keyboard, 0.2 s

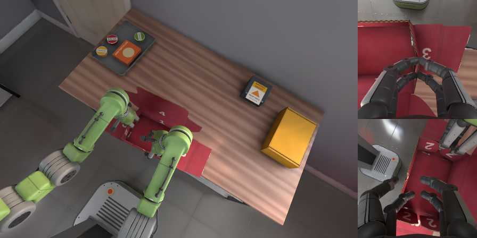R -59 829 152, -40 91 12, 12 -8 99, 44, tips 18 -46 147, 18 13 145, -18 15 145, -18 -13 145. L -173 870 266, 1 100 3, -88 0 47, 0, tips 18 9 146, 18 -4 145, -18 -7 144, -18 7 144. Base. Camera 947, 7 95 31, 100 -7 0

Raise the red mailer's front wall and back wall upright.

R> d13 r2 s1 i1 q7 l4 x4 thumb 0 10 0
